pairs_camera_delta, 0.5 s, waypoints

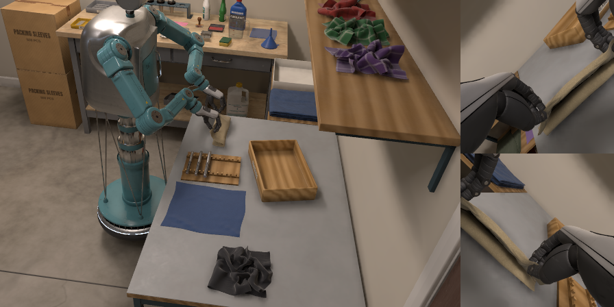R -81 -118 1995, 14 80 58, 99 -7 -13, 0, tips 15 41 123, 21 55 125, 4 52 124. L -62 -224 2129, 13 82 56, -97 -1 24, 0, tips 16 -42 122, 21 -55 124, 4 -53 123. Base. Camera 1960, 6 -80 -59

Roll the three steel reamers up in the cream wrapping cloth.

R: position x=-13 y=+15 z=+13 rotation rx=-0.2 ry=+2.2 rz=-3.0 thumb thumb_x=+2 thumb_y=+11 thumb_z=-4 index index_x=-1 index_y=-9 index_z=-3 middle middle_x=+0 middle_y=-3 middle_z=-1 | L: position x=-16 y=+18 z=+15 rotation rx=-0.7 ry=+2.1 rz=-2.9 thumb thumb_x=+1 thumb_y=-9 thumb_z=-4 index index_x=+0 index_y=+6 index_z=-3 middle middle_x=+0 middle_y=+1 middle_z=-1 | base forward=+0 left=+0 turn_left=+0.0
